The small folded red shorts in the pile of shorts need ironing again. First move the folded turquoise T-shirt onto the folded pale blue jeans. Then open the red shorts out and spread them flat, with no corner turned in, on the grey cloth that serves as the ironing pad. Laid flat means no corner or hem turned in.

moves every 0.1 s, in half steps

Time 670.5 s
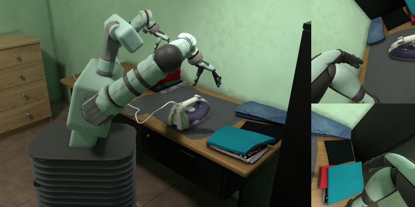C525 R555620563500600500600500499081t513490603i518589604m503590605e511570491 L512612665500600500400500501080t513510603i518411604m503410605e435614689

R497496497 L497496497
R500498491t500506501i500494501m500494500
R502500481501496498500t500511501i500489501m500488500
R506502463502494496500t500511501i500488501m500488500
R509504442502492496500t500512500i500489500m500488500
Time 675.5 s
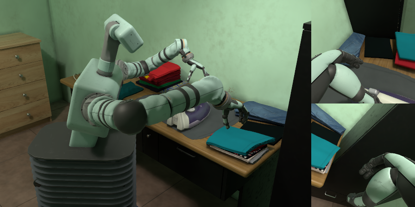C525 R570629492516598507590482541044t513511604i518568605m503568605e484592433 L556640622493585448400491500080t513510603i518411604m503410605e484642680

L541496352502516496500e604474446
L530492353509516495500e598456444
L518490359512516492500e590444438
L511490366516514490500e580436436
L504492381519512487500e569426435
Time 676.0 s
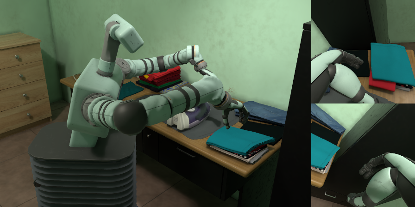C525 R570629492516598507590482541044t513511604i518568605m503568605e484592433 L564640583489590458401495514080t513510603i518411604m503410605e509628664

L500494399523510484500e556420435
L501494417524508480500e542416438
L502492433525506479500e531412437
L503492451525504479500e520414441
L506490468525502479500e510420450
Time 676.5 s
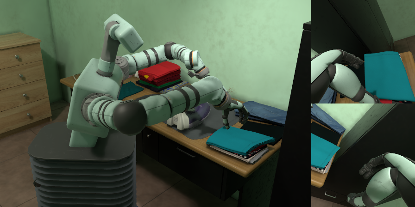C525 R570629492516598507590482541044t513511604i518568605m503568605e484592433 L565640562504598481402508521080t513510603i518411604m503410605e520604648

L511486481524500476500e501424454
L515482491522498477500e495428458
L515480500521498479500e490434460
L515480507518498480500e486442467
L515480511515496482500e488458473
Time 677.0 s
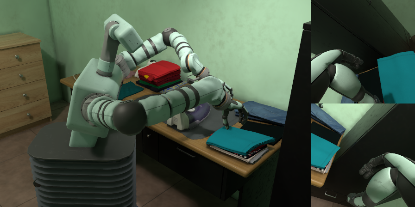C525 R570629492516598507590482541044t513511604i518568605m503568605e484592433 L570636561524597502405523523080t513510603i518411604m503410605e518585637

L513476510511496485500e488464479
L508482510509498489500e490472484
L505484509506498492500e492480488
L501490507502498495500e498492490
hold
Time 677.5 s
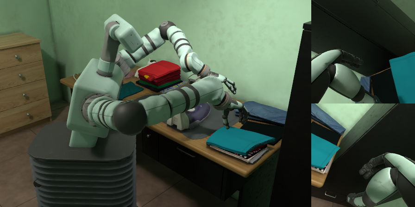C525 R570629492516598507590482541044t513511604i518568605m503568605e484592433 L574632563533594509408531522080t513510603i518411604m503410605e514577633

hold
L499496502
hold
hold
R499508502499500502500e511518501 L499508502e514526504
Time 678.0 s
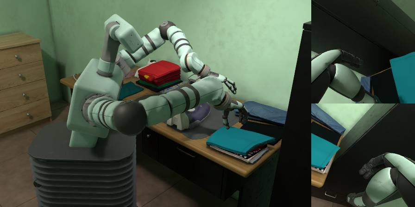C525 R570629492516598507590482541044t513511604i518568605m503568605e484592433 L574632563534594509408531522080t513510603i518411604m503410605e514577633

R501528503e520548496 L502528501e526558510
R504546502e521572492 L504546502501500503500e535582514
R504554502e520582489 L504556502e537590515
R501550503502500501500e519578491 L501552503e534584513
R497540501e517570492 L497540503e528574511
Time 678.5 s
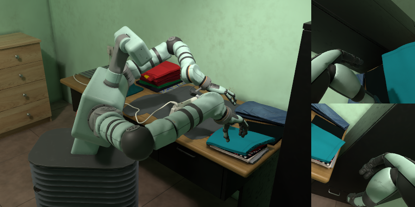C525 R571644492514599508590484540044t513511604i518568605m503568605e488610431 L575646563532594510407529522080t513510603i518411604m503410605e523597637

R495532502500500500500e518566495 L493532501e525566507
R495534502e518570495 L496536500e528568506
R497536503e519574493 L497536501e528572506
R497528501e519572493 L497528503e526568505
R493512501499500497500e518562495 L493512501501500498500e520554505
